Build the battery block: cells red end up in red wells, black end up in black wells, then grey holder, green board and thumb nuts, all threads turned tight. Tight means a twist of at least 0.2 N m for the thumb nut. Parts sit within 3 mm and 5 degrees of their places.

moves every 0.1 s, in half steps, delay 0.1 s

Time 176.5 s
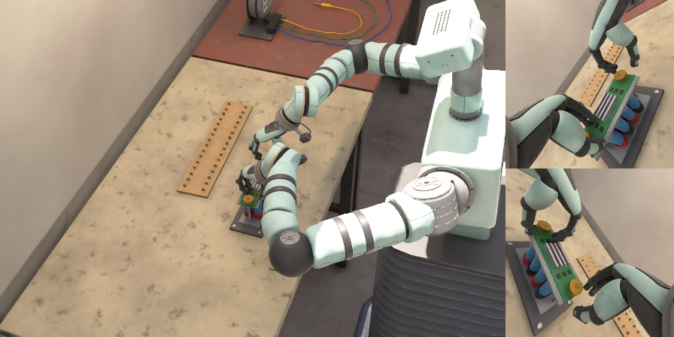C546 R493833582500600500400500503029t513518605i518560605m503559605e558800643 L485832551499600500577500437028t513481604i517442605m503439605e506779460

R474498453m500501501 L453500478i500496500
R491500442m500501500 L458500458
R515498445 L477498449t495498500i500499500
R530496454t514508501 L495498446t491494500
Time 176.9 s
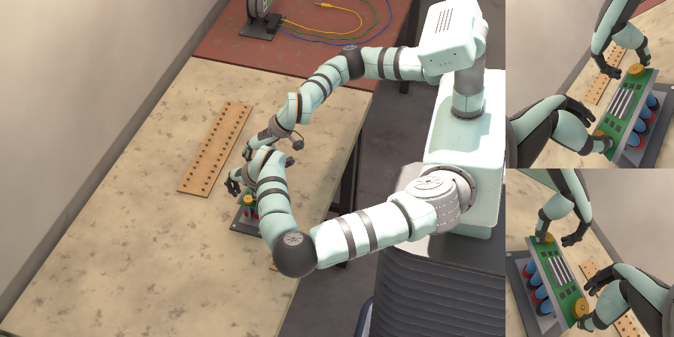C546 R489833574500600500400500502036t502511604i517560605m503560605e553800636 L477832547500600500577500436036t526488605i518440605m503440605e507780459

R533498484t509507500 L518500461t490491499
R537498516t502502500 L540498490t496496499
R528496547t499500500 L547496522t498499500
R513496561 L546496546t499501500
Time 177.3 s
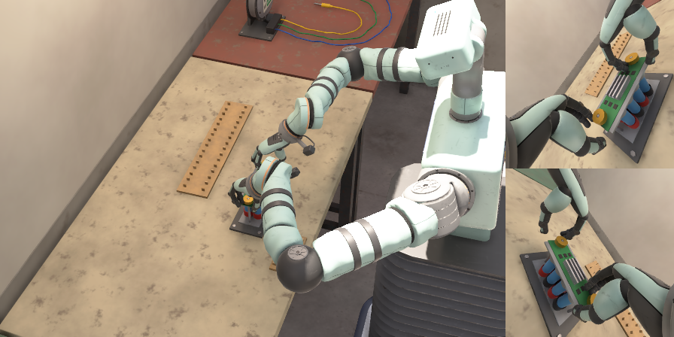C546 R495833571500600500400500502031t515519605i517560605m504565606e554800637 L481833540499600500578501437030t513480604i517437606m503440605e510779452

R495498558m499491498 L535496558t500501500
R480498549m499491498 L515494555i501511499
R473496513i499495500m500497500 L488494535i501504499m502506498
R465496478i500499500m500500501 L462496504i500501500m501502499
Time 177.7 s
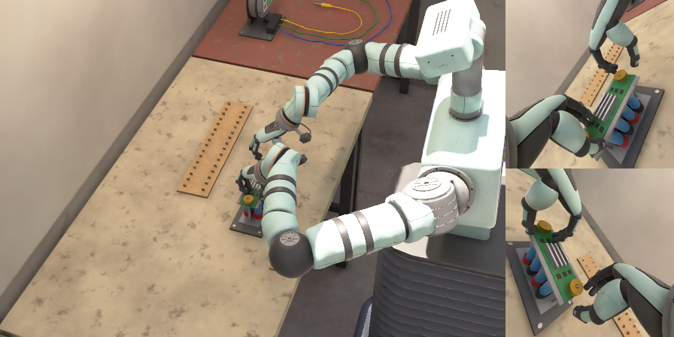C546 R493833582500600500400500503028t513519605i518560605m503559605e558800643 L485832551499600500577500437028t512481604i517442605m503439606e506780460

R474498451 L453498476i501496501
R491498442m500501500 L460500458m500499500
R515496447 L477498449i500499500
R528496457t513509500 L495498444t491495500
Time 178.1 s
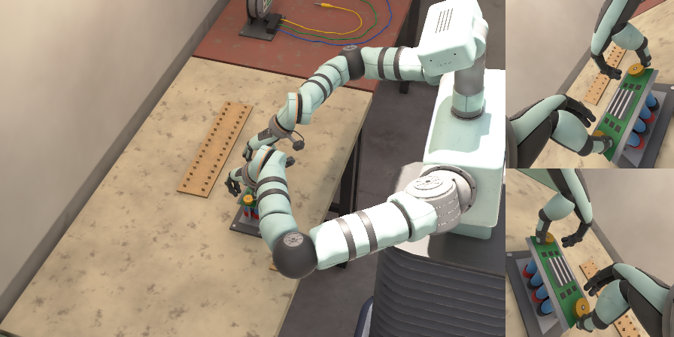C546 R490833574500600500400500502036t505511604i518560605m503560606e553800636 L478832547500600500577500436036t524488605i518440605m504440605e507780459

R533498484 L518498461t491491499
R537498516t501502500 L540498490t496496499
R528498547t499500500 L547496524t498499500e493496514
R513496561 L544496546
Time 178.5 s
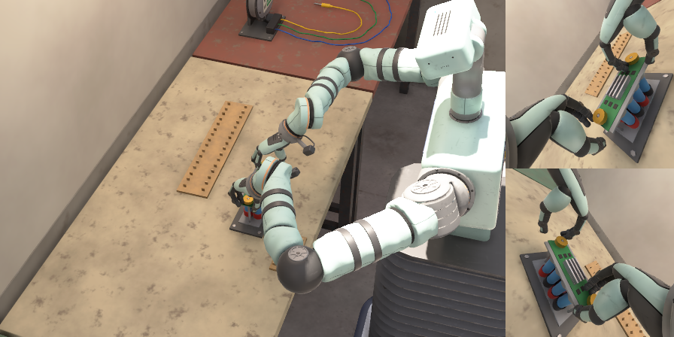C546 R495833571500600500400500502030t514519604i518560605m505564606e553801636 L481833540499600500578501437030t512481604i517437605m504440605e510779452

R495498560m499492498 L533496558i502507499
R480496547m499491498 L517494555t501500500i501511499m501503500
R473494511i499496499m500498499 L488494533t501500500i501504500m501506500
R465496478i500499500 L462496504i500500501m500502500
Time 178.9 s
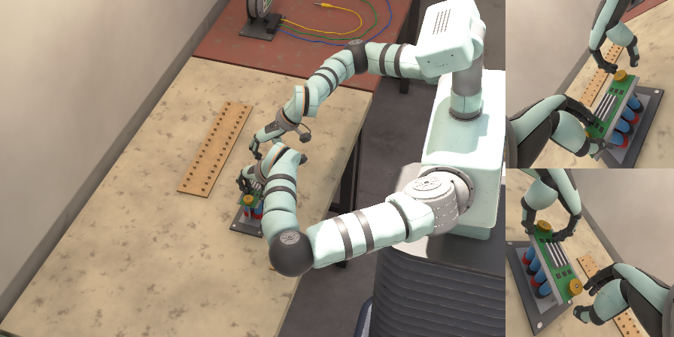C546 R493833582500600500400500503028t513519604i518560605m503559605e558800643 L485832551499600499577500437028t512481604i517442605m504439605e506780460

R474498451m500501500 L453500476
R491498444 L460500460i500498500
R516498457m500501501 L484498457
R527496475t513508501 L506498462t491495500
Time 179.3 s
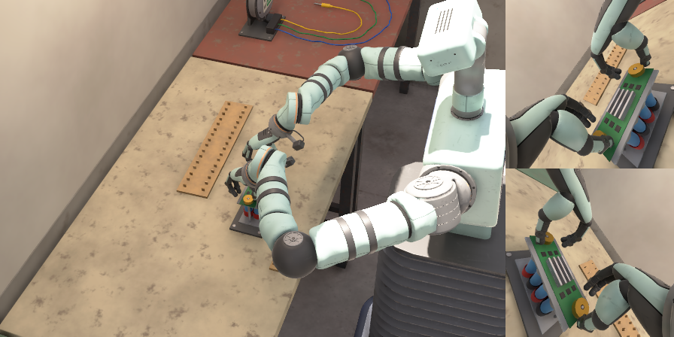C546 R490833574500600500400500502036t504511604i518560605m503560605e553800636 L478832547500600500577500436035t525487605i518440606m503440605e507780459

R518498501t508508500 L515500485t490492499
R509498524t502502500 L521498513t495496499
R505498524t499500500 L517496519t498499500
hold
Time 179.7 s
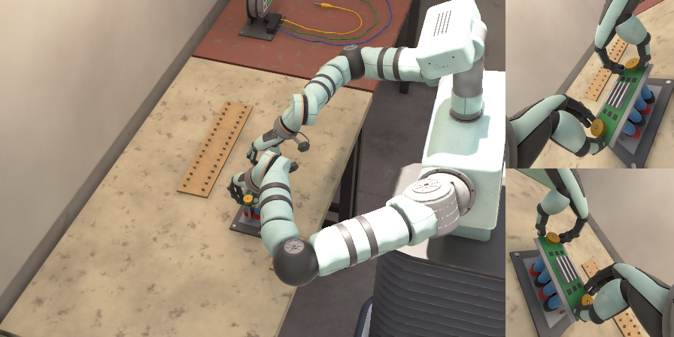C546 R492833574500600500400500503028t515520605i518560605m503561606e554800637 L480833545500600500577501437028t512481604i518440605m503440605e508779456

L506496502
hold
R502496498
hold
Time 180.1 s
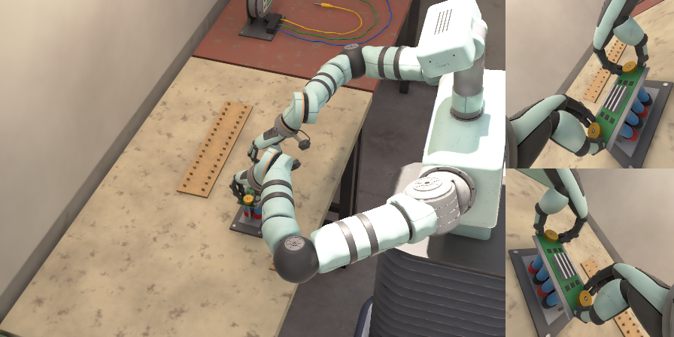C546 R492833575500600500400500503029t513519605i518560605m503561606e555801638 L481833545499600500577500436029t512481605i518440605m503440605e508779457

Rt500499500i500502500m500499499
Rt500493501i499509501m500492495
Rt499482501i497519501m501479480
Rt500475499i496523499m501479468
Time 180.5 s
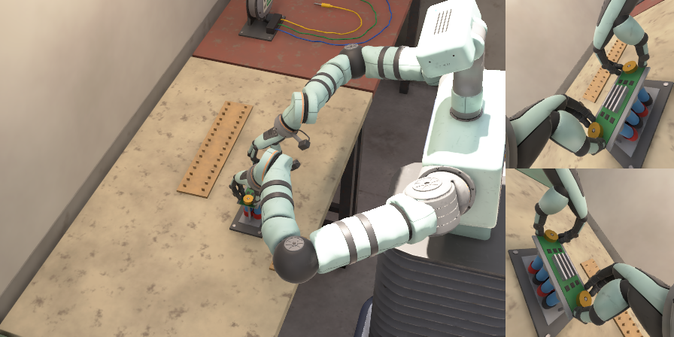C546 R492833575500600500400500503032t513516605i517565606m503556602e555800638 L481833546500600500577500436029t512481605i518440605m503440605e508779457

Rt500477498i496520497m502484467
Rm503490474
Rm500497490
Rm500498494
